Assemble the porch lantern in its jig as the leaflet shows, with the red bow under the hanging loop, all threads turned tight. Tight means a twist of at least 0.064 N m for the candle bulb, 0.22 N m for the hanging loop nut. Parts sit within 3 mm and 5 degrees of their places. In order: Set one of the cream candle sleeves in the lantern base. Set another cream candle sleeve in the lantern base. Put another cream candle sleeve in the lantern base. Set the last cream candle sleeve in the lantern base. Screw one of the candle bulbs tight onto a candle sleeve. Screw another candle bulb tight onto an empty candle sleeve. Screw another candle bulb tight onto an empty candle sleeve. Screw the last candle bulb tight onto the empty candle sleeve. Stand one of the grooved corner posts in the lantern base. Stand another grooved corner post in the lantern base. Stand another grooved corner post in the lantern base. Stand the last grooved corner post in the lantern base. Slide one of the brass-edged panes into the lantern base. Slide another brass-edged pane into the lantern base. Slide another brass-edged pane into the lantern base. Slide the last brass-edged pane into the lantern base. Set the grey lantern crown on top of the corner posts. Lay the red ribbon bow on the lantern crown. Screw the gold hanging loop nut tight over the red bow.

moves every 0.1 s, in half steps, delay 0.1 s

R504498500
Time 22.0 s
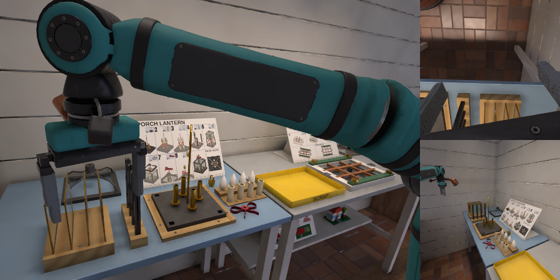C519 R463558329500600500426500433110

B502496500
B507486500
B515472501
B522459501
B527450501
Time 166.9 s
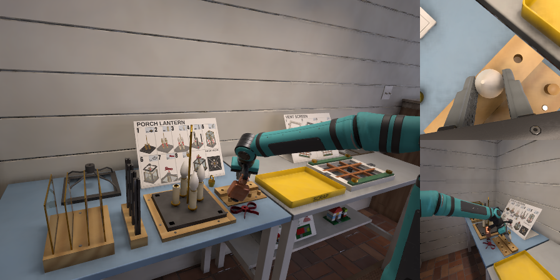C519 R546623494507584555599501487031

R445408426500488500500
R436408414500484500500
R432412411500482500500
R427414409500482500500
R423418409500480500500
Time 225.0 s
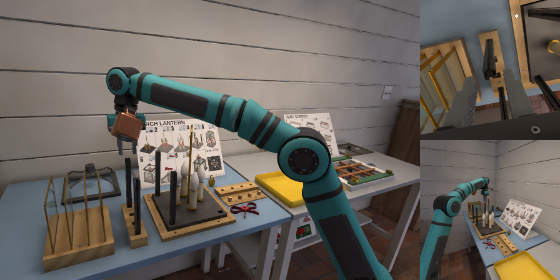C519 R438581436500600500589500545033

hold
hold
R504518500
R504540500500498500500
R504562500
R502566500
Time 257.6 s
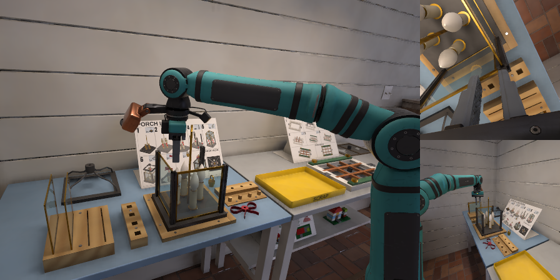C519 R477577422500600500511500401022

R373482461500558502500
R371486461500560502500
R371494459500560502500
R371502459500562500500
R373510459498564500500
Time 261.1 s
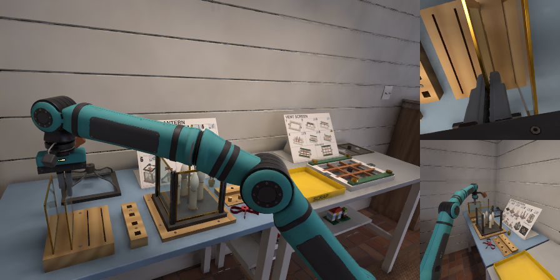C519 R407600400501600501411501454003

R516400503
R541394507
R575398515
R604408519
R620412522
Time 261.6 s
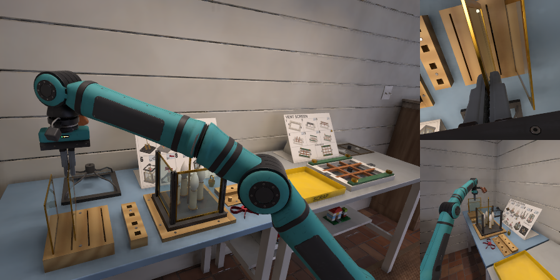C519 R412582401500600500411500454003

R622416522
R620420522
R618420522
R620418522
R620418524
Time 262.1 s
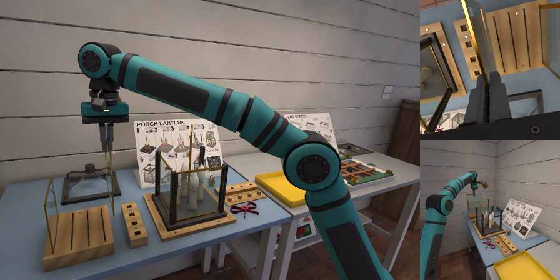C519 R437565405500600500411500454003

R620418524
R620422526
R622426528
R627434535
R629442539
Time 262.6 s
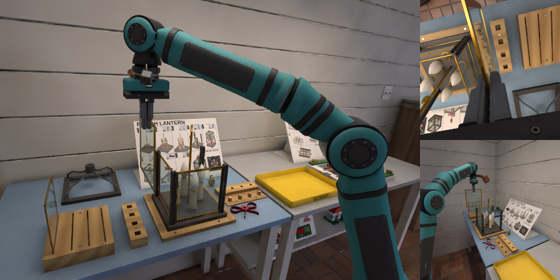C519 R463548410500600500411500454003

R629450545
R630458547
R626466557
R623472568
R608482587
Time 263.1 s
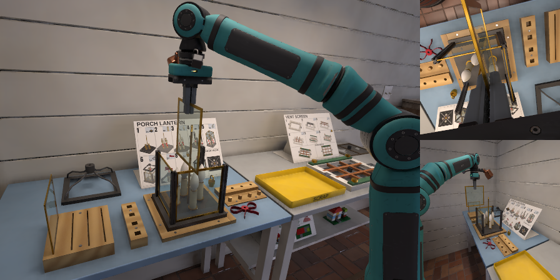C519 R491538420500600500411500454003

R588492606500502500500
R561502622
R535510634
R517516629
R508522614
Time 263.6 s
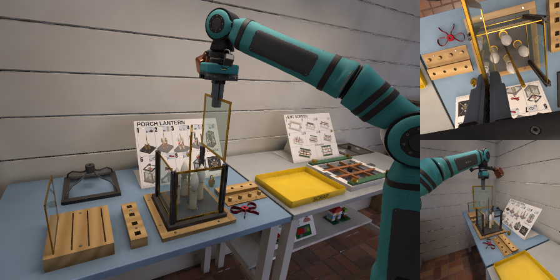C519 R509537443499600499411499455003

R506526582
R505532548
R503530520
hold
hold
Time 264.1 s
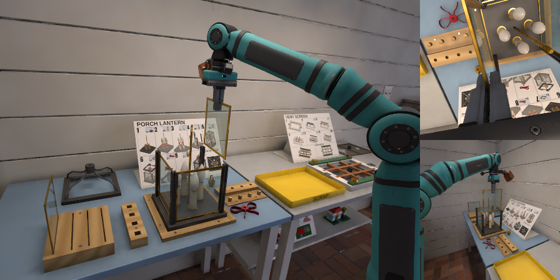C519 R510544460500600500411499455003

hold
hold
hold
R502506500
R502516502
R502526502
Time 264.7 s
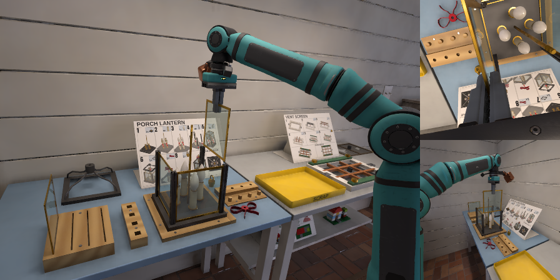C519 R510546460500600500411500455003

R502534500
R502548498
R502562498502500500500
R502574498
R504582498
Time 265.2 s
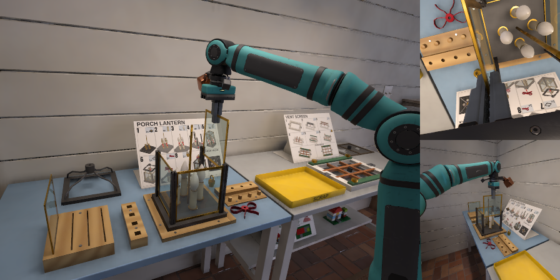C519 R509556460500600500411500455003

R504592498
R502602500
R502608500
R502608500
R504594498
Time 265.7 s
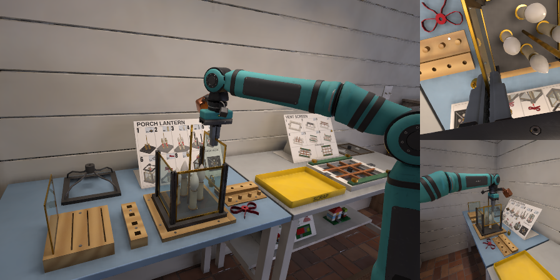C519 R509579460500600501411500455003

R504578498
R502554498
R502536500
R502518500
hold
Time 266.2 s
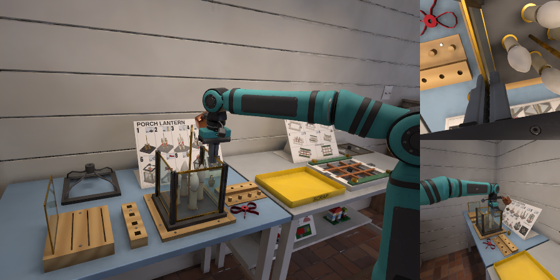C519 R509594460500600501411500455003

hold
hold
R502500500500500500519
hold
hold
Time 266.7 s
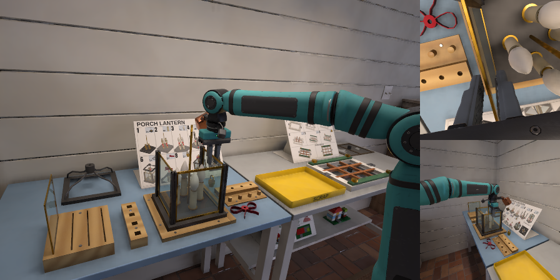C519 R510594460500600500411500455022

hold
R502492498
R502470498
R500442496
R497410488
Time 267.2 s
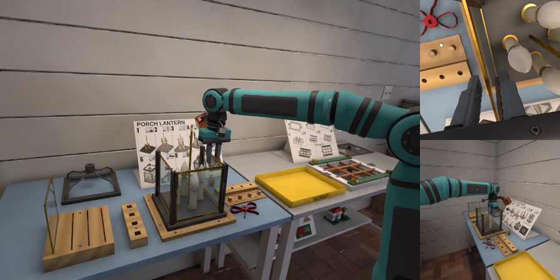C519 R510592460500600500411500455022

R490390477502500500500
R477386456
R461394437504500502500
R436420422506500504500
R414444418508500505500
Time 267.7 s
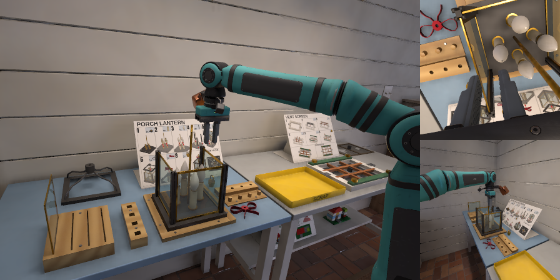C519 R505570452499600502411500455022

R396468417510500505500
R388482420510498505500
R386494422508498505500
R384504424506500506500
R383516430506500506500
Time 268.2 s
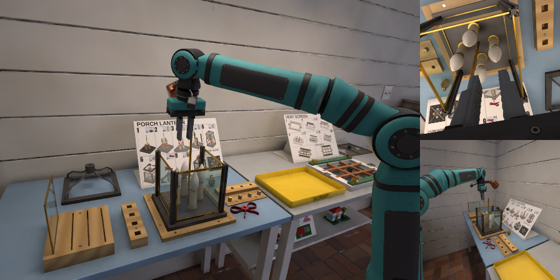C519 R481564434496599510411501454022

R381522434506500506500
R381526436
R383526436504500504500
R383528436504500504500
R383528436504500504500
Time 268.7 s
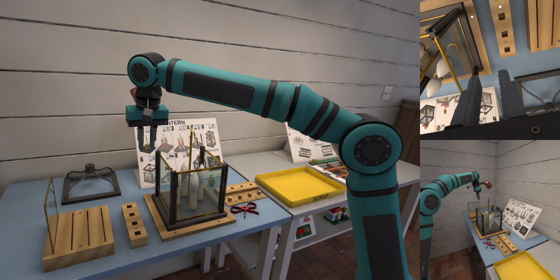C519 R455570420494599515411501455022

R381528436504498504500
R381530438504498504500
R381530438506500506500
R383528438506500506500
R383528436
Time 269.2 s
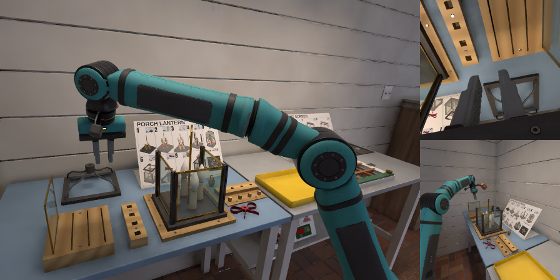C519 R428577407491598519411501454022

R383528438504500504500
R386530440504500504500
R396532447504500504500
R423536465
R455540485502500502500
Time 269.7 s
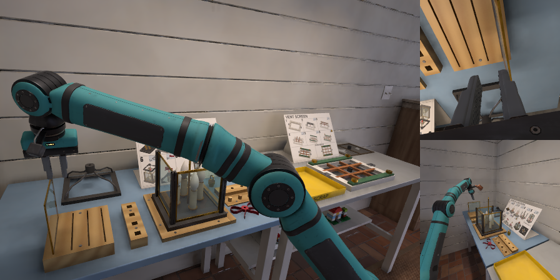C519 R403584394489597523411500454022

R484528499
hold
hold
hold
R498512504
R494528506
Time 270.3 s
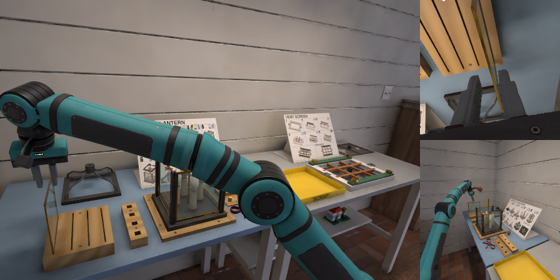C519 R399589393488597523411500454022

R493544511
R495548510
R497540510500498502500
R501530508
R500516506
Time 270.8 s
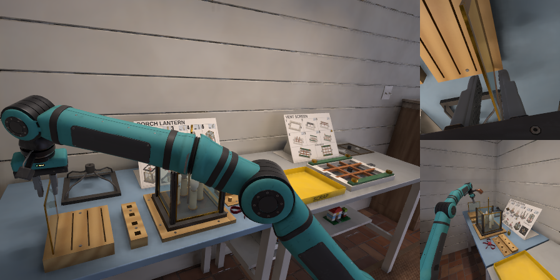C519 R397597395488597523411500454022

R502506504500500500478
hold
hold
hold
R502492498498500502500
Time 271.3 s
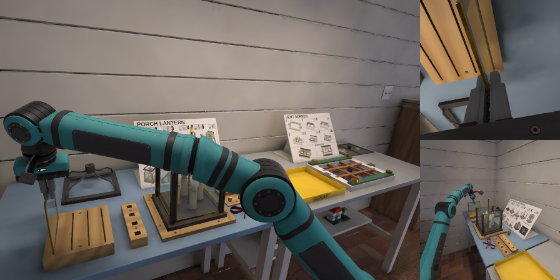C519 R397600396489597523411501454003

R502470498
R502444500
R506414504498496504500
R515400511500490504500
R536398532500478502500
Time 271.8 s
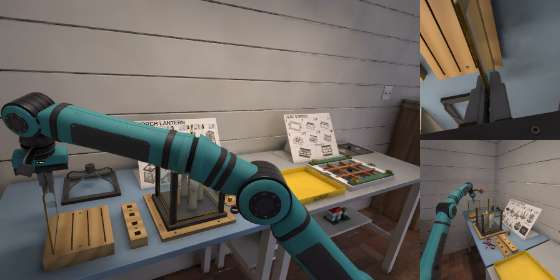C519 R397593396489597523411501454003

R558406554500466502500
R575412571500458500500
R582416576500454502500
R581418574500454502500
R579420575500454502500
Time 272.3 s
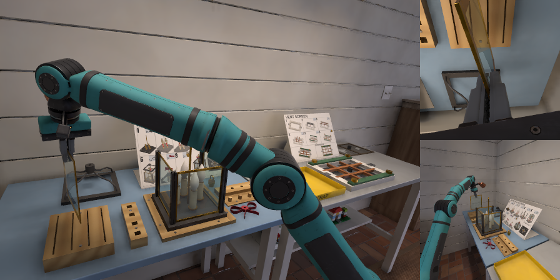C519 R408574407483597519425500434003

R581418574500454500500
R582418576500454500500
R582420576500452500500
R582420576500452502500
R584420576500452502500
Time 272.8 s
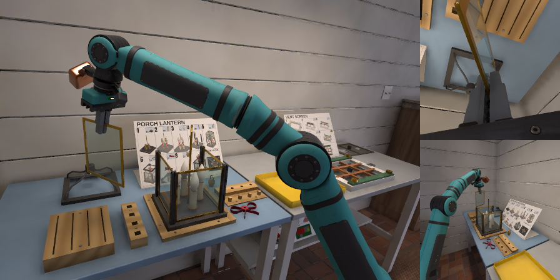C519 R425557423477597512453500412003

R584422576500454500500
R588430580500454500500
R590440582502452500500
R596450583500452502500
R600460585500450500500
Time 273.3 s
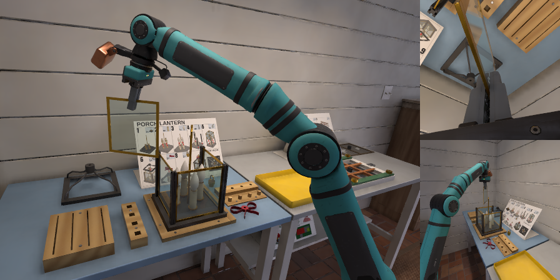C519 R443542440474597503488500401003

R600470587500452500500
R602480587500452500500
R600492585500454500500
R600504579500456500500
R585516566502462500500
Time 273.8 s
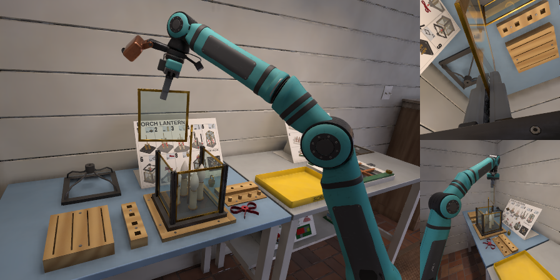C519 R465537459474596493526500403003

R566528550500472500500
R540534529500484498500
R521536515500492498500
R508524505
R506510500
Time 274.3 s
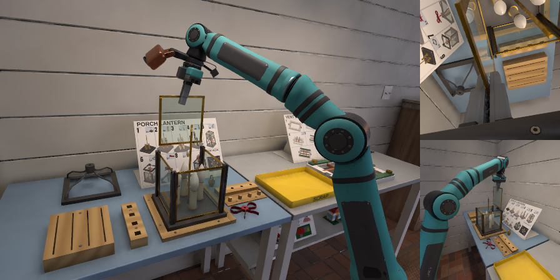C519 R477543469477597488544500410003

hold
hold
hold
R502504498
R502514498
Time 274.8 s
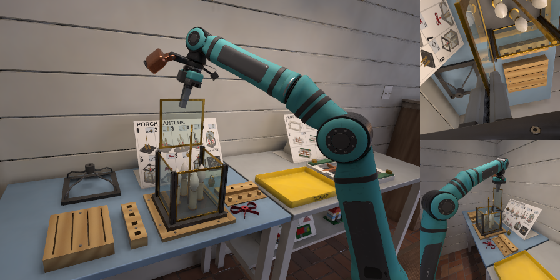C519 R478545470477597488545500411003

R504526498
R504536500
R504550500500498502500
R504564500
R504574500
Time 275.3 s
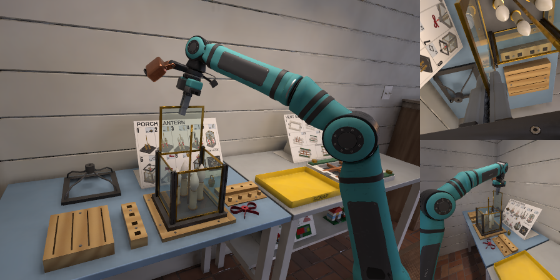C519 R478553469477596488545500411003

R504580500
R504592500
R504600500
R504606498
R502606498
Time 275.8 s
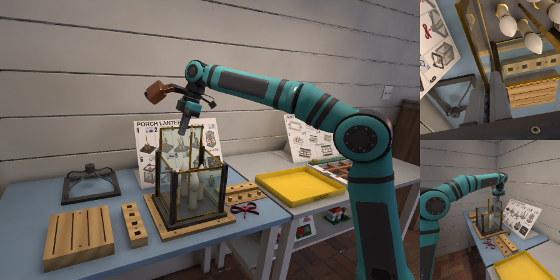C519 R478573469476596488546500411003

R502594498
R504576500
R504552500
R504534500
R502518500
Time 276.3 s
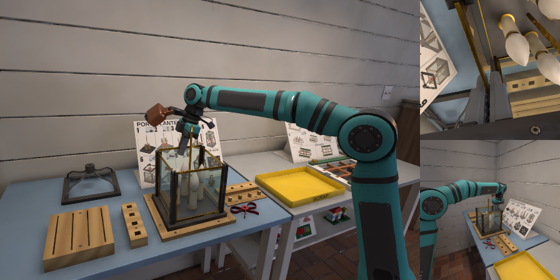C519 R478592469476596488546500411003

hold
hold
hold
R502498500500500500519
hold
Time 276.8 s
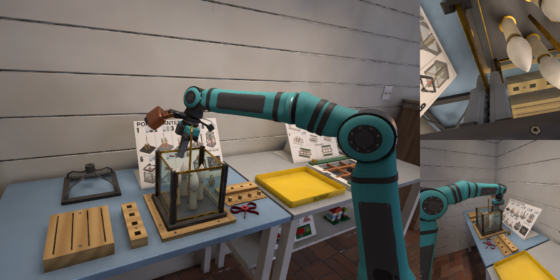C519 R478594469477597488546500411004

hold
hold
R504484500
R504464500502500496500
R506434500505500492500
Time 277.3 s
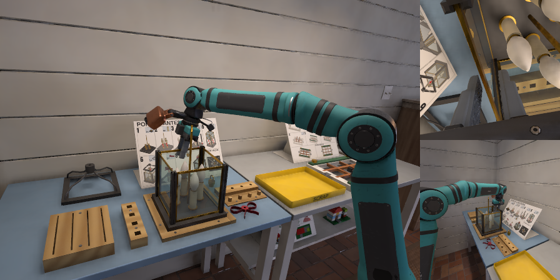C519 R478593469477597488546500411022

R504410500507500487500
R506396502507500485500
R506388502507500485500
R506388502509500483500
R506384500509500483500
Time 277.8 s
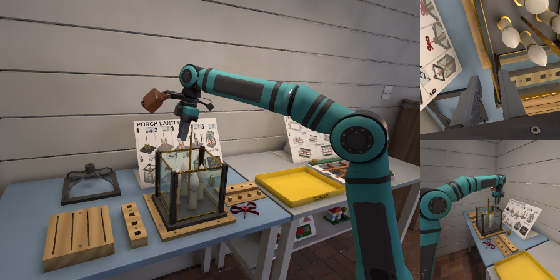C519 R479573470486599493546500411022

R506388502509500483500
R506392502507500485500
R506406502507500487500
R506426500505500490500
R504452500
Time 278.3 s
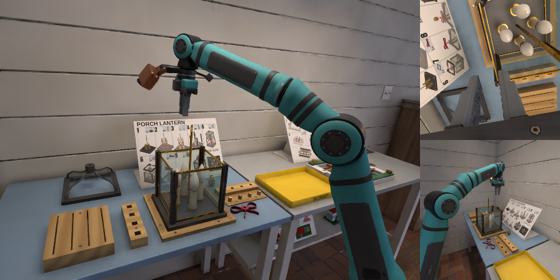C519 R479550470497600499546501411022

hold
R504490500500500498500
hold
hold
hold
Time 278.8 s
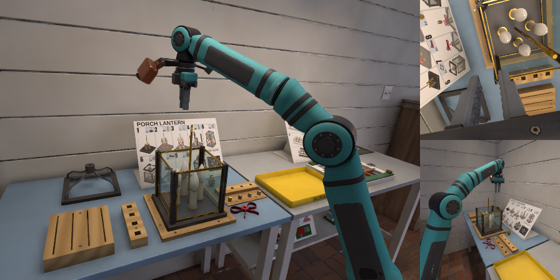C519 R480546470500600500546500411022

B501502500
B505508500
B510517500
B516527499
B521535499
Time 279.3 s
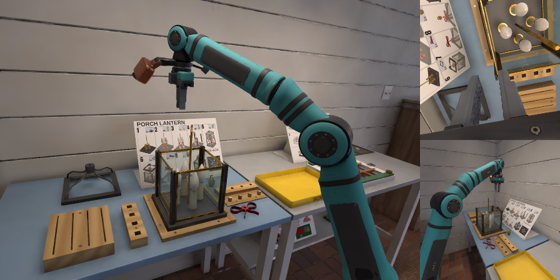C519 R475546469500600500546500411022

B526543499
B530549500
B534555500
B536559500
B538562499
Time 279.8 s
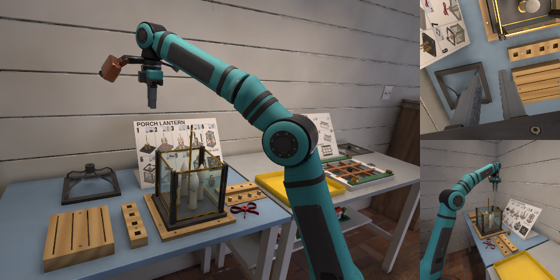C519 R448546464500600500545500411022

B538563499
B538563499
B537561500
B535557500
B532552500
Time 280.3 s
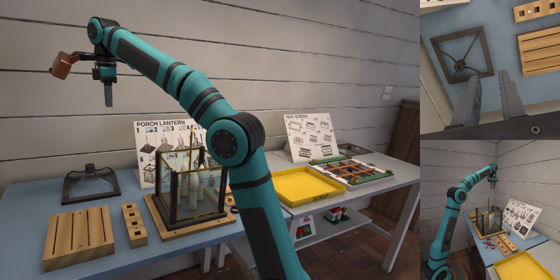C519 R412546458500600500545500411022

B528547499
B524540500
B519531500
B513522500
B508513499
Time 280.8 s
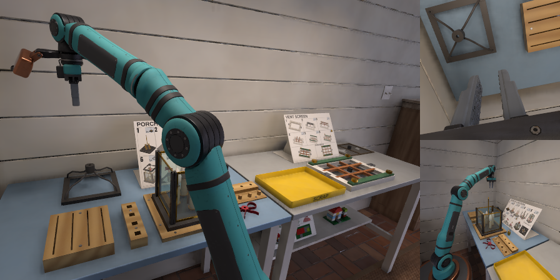C519 R389546453500600500545500411022

hold
hold
hold
hold
hold
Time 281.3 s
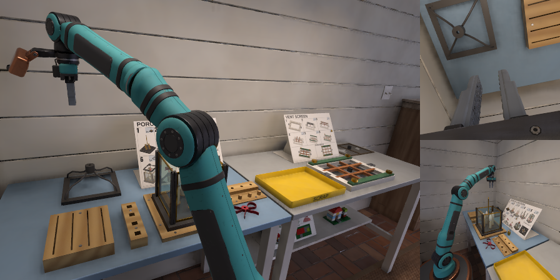C519 R387546453500600500545500411022

hold
hold
R503520510500500500534
R501546520
R501580536
R499600544
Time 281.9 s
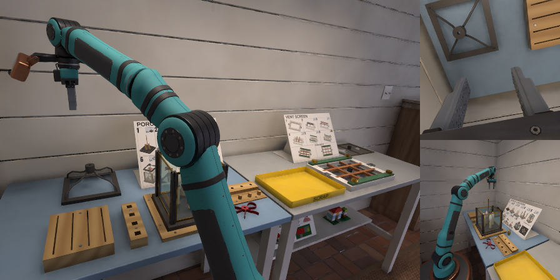C519 R386551455500600500545500411056

R499612548
R500616550
R500616552
R500618552
R500620550
